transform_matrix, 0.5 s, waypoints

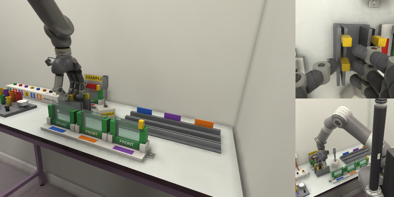R 494 389 92, 11 4 -99, 96 27 12, 22, tips 0 -24 176, 30 21 178, 0 21 178, -30 21 178. Camera 120 -325 328, 76 58 -30, 62 -78 7
matrix: -0.272 0.956 0.113 0.494 0.962 0.269 0.037 0.389 0.005 0.119 -0.993 0.092; gripper: 0.022; thumb: 0.000 -0.024 0.176; index: 0.030 0.021 0.178; middle: 0.000 0.021 0.178; ring: -0.030 0.021 0.178

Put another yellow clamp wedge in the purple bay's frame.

matrix: -0.273 0.955 0.114 0.494 0.962 0.270 0.038 0.389 0.005 0.120 -0.993 0.091; gripper: 0.012; thumb: 0.000 -0.019 0.176; index: 0.030 0.017 0.178; middle: 0.000 0.016 0.178; ring: -0.030 0.016 0.178
